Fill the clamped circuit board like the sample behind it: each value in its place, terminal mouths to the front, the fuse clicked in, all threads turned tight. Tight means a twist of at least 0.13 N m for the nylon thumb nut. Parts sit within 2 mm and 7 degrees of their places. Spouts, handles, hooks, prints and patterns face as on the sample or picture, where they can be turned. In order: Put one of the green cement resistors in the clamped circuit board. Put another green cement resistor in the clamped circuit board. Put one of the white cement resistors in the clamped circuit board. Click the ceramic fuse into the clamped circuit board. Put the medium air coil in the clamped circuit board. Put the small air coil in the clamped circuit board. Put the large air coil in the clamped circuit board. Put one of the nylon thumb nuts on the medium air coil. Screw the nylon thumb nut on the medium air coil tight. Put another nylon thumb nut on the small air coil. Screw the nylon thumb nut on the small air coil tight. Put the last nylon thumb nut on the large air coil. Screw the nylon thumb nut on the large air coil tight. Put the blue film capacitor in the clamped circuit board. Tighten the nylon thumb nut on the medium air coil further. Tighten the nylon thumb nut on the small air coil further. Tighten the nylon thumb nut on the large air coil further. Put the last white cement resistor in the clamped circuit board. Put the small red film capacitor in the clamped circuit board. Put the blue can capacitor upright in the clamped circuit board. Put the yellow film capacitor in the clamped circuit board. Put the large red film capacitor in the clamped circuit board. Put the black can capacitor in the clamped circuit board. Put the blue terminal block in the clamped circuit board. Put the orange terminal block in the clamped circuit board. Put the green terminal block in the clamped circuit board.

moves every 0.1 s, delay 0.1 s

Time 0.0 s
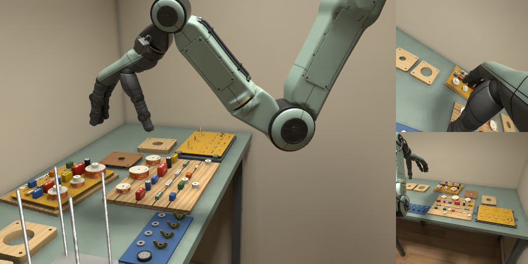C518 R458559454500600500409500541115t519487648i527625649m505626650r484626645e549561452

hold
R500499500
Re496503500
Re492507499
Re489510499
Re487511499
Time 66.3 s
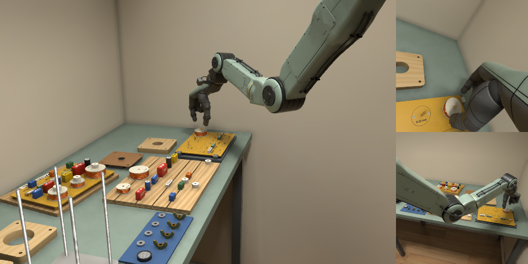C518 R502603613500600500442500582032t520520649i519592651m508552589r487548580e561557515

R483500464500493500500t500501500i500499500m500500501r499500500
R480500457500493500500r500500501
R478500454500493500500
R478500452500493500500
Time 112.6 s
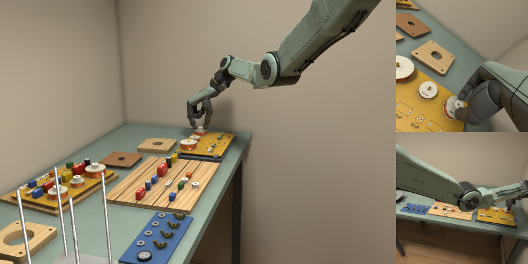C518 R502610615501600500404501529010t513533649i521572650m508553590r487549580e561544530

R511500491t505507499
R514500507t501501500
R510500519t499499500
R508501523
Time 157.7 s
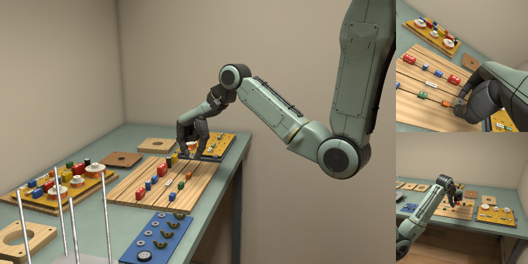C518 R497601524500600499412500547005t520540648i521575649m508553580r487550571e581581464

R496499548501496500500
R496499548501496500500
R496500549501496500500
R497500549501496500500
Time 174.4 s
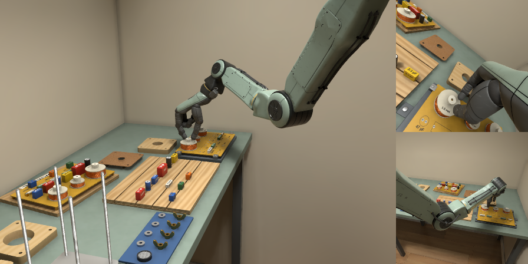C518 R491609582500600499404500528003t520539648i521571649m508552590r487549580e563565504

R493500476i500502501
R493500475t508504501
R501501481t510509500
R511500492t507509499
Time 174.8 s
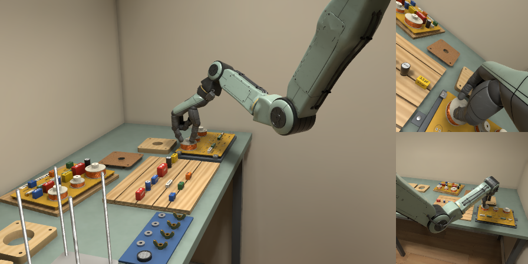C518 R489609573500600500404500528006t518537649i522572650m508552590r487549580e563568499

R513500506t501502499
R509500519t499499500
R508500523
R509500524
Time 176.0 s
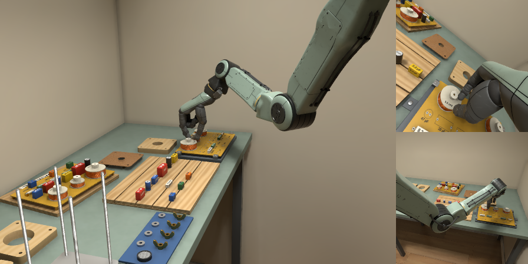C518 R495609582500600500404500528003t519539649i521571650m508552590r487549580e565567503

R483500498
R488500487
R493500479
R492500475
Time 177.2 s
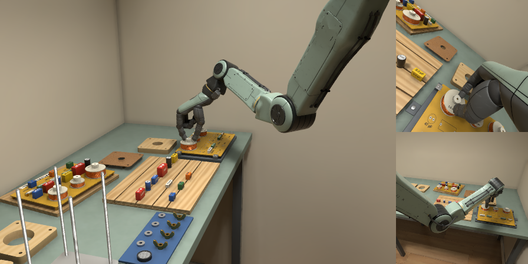C518 R494609580500600500404500528004t520540648i521576651m508552590r487549580e565567501

R486500501i500497499
R488500486i500499500
R492500478i500501500
R491500475t505502500
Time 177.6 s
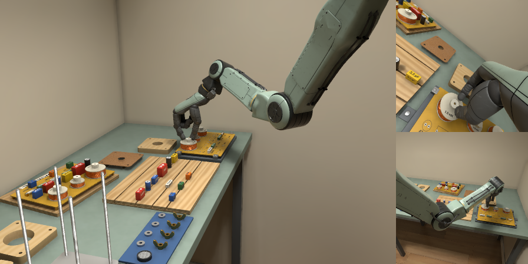C518 R490609580500600500404500529006t513536648i521571650m508552590r487549580e563566503

R496500478t509506500
R507500485t511511499
R513501498t504505499
R511500514t500501500
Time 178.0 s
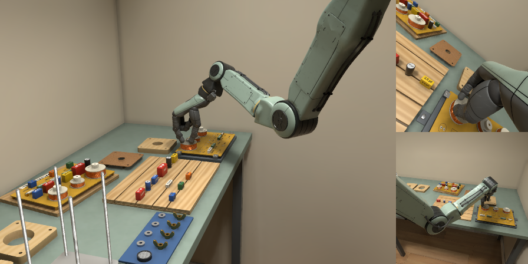C518 R492609572500600500404500528002t521541648i521572650m508552590r487549580e565570496

R509500522t498499500
R508500524
R509500520t499499500
R507501510i500494499
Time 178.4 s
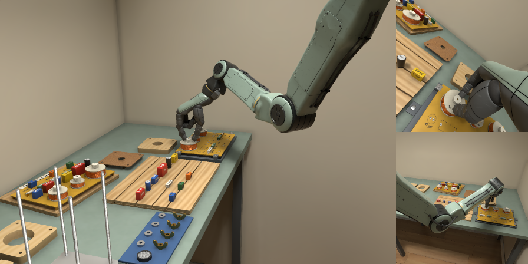C518 R494609580500600500404500528004t520540648i521576651m508552590r487549580e565567501

R503500502i500498500
R500500499
hold
R499500500i500501500
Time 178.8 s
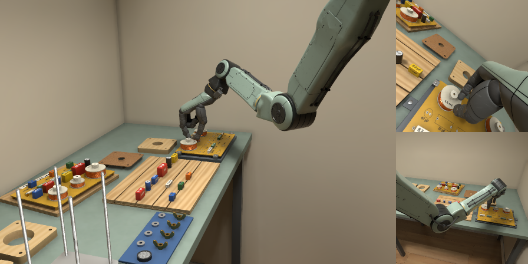C518 R496609582500600500404500528003t520540648i521572650m508552590r487549580e565567503

R500499500
R499493498
R497487493500501500500
R493487482
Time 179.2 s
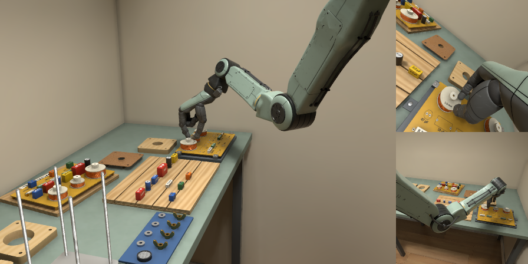C518 R495606581500600500404500529003t520540648i521573650m508552590r487549580e565567502

R489490471500501500500
R485494461500501500500
R483498456500501500500
R483501455500501500500
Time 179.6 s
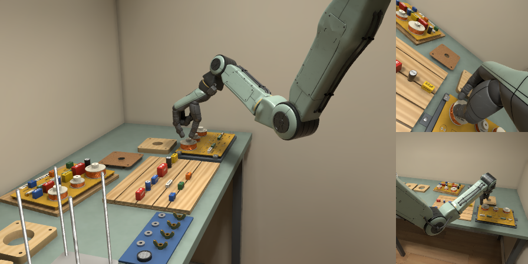C518 R489603564500600500405500531003t520540648i521573650m508552590r487549580e565572492

R483501455
R483500454499501500500
R482500455
R482500455500501500500
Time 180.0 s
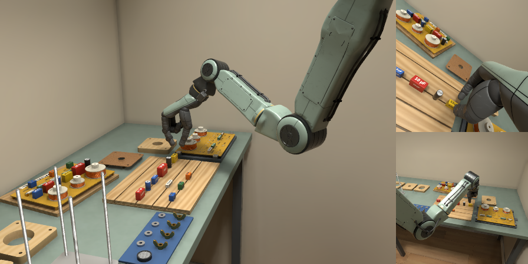C518 R482603547500600500405500532003t520540648i521573650m508552590r487549580e566575483

R483500455500501500500
R483500454
R483500455499501500500
R485501460
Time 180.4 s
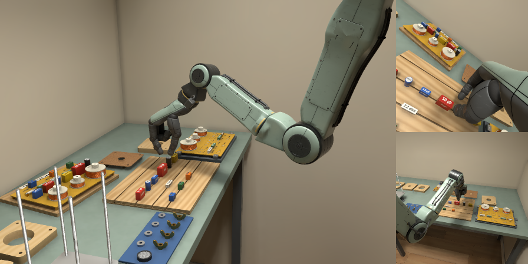C518 R474603524500600501406500534003t520540648i521573650m508552590r487549580e568578471

R487503465500501501500
R490506475500501501500
R494508485
R498506494499500500500
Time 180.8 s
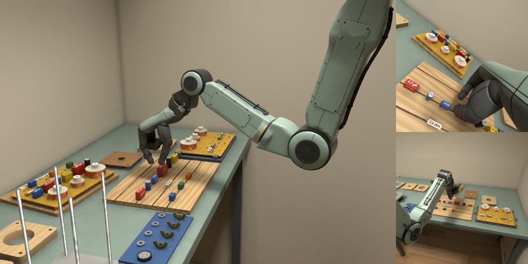C518 R469605512500600501406499535003t520540648i521573650m508552590r487549580e570579467

hold
hold
hold
hold
hold
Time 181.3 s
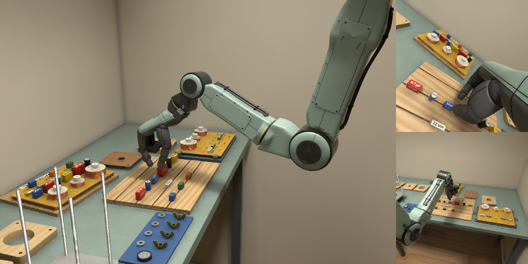C518 R469606512500600500406500535003t520540648i521573650m508552590r487549580e570579467

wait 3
R500504498t500498500i500502500
R499509496500501500500
R499514495
R499516495
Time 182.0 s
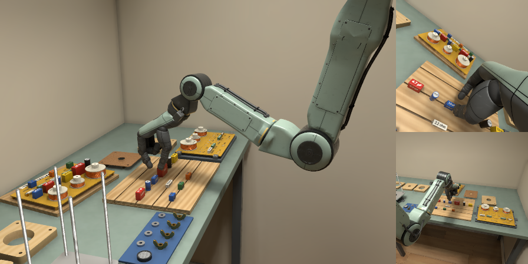C518 R469608511500600500407500536005t519538649i521574650m508552590r487549580e570579466

R499515497
R499513499
R500511500
R501507500
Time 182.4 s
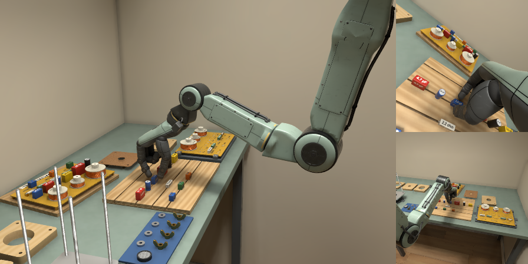C518 R469614510500600500407500536006t519538649i521574650m508552590r487549580e572579465

R500503500
hold
hold
Rt500502500i500499500
Rt500505500i500496500
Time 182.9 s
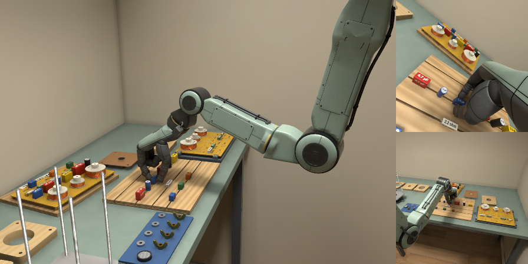C518 R469616510500600500407500536006t519538649i521574650m508552590r487549580e573580464

Ri500496500
Rt500504500i500495500
Rt500502500i500497500
Rt500503499i500497499m500500499
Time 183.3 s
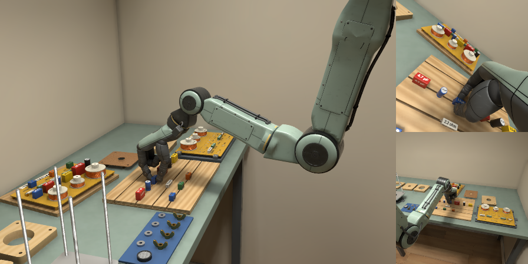C518 R469616510500600500407500536001t520542649i521571650m508552590r487549580e573580464

Rt501507498i501494498m500500497r500500497
Rt501510497i502491497m500499496r500500496
Rm500500496
Rt501510497i502490497m500500496r500500497
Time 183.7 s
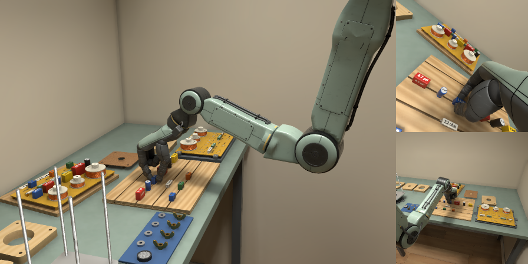C518 R469616510500600500407500536000t520543648i522570650m508552587r487549576e573580464

Ri501490497m500500496r500500497
Rm500500496r500500497
Rm500500496r500501497
Rm500500496r500501497
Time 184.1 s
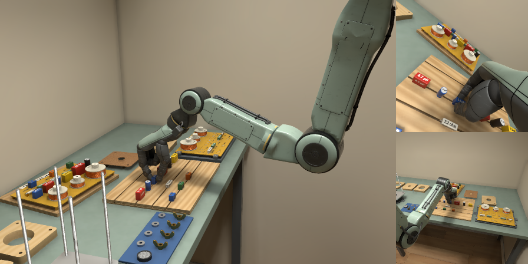C518 R469616510500600500407500536000t520543648i522569650m508552582r487549573e573580464

hold
R500499500m500501497r500501497
R500491500
R501482501
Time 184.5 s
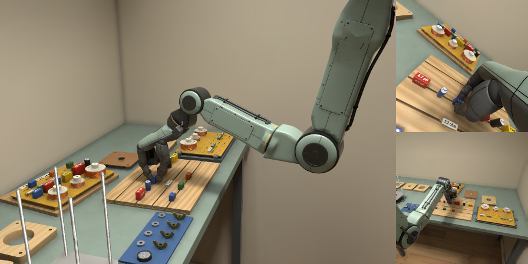C518 R469616510500600500407500536000t520543648i522569650m508553578r487550570e573580464

R502470504m500501498r499501499
R505464511
R511472526
R518485541
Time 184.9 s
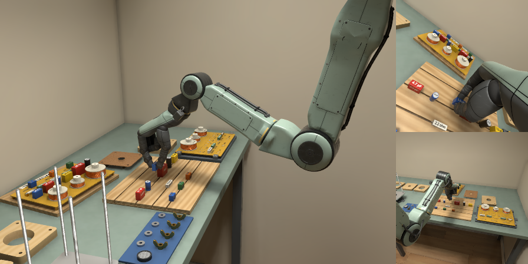C518 R470604512499600500407499536000t520543648i522569650m508554576r486551568e570579467

R522494548
R523498550
R523500549
R522500549
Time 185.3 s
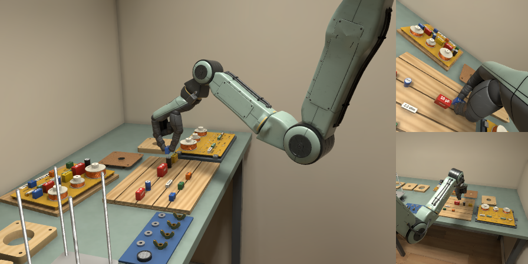C518 R480600535499600500407500536000t520543648i522569650m508554575r486551568e568577476

R522501549501501500500
R522500550
R523500549
R522499549
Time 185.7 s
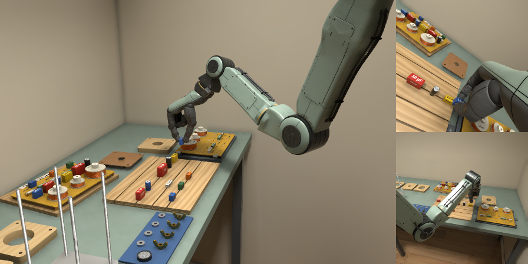C518 R490600557499600500407499536000t520543648i522569650m508554575r486551568e567574487

R522499549500500501500
R522500548
R523500549
R523499549
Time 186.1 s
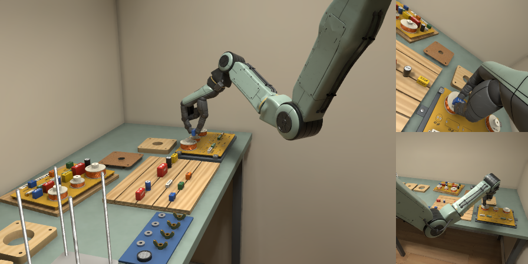C518 R500601579498600499407499536000t520543648i522569650m508554575r486551568e568568501

R522499549501501500500
R522500549
R522500548
R522502546
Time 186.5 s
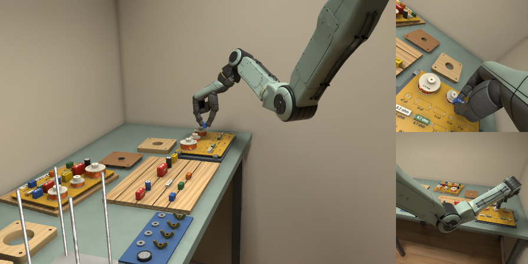C518 R509601598498600499407498537000t520543648i522569650m508554575r486551568e568561513

R518512539
R513523529
R506525515
R501520504
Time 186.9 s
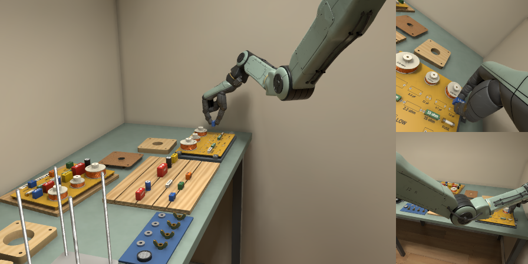C518 R517607617498600499407499537000t519543648i522569650m508554575r486551568e570549528

R499512499
hold
R500500499501500501500
hold
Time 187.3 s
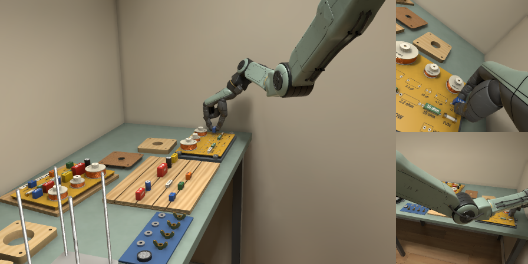C518 R517612617498600500407498537000t520543648i522569650m508554575r486551568e570550527

hold
R499501500500501500500
R500503500
R500504499
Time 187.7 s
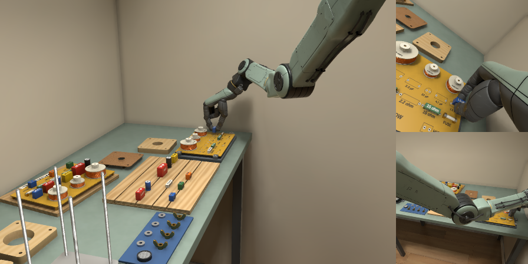C518 R517612617497600500407497538000t520543648i522569650m508554575r486551568e570550527

R500504500
R500503500
hold
hold
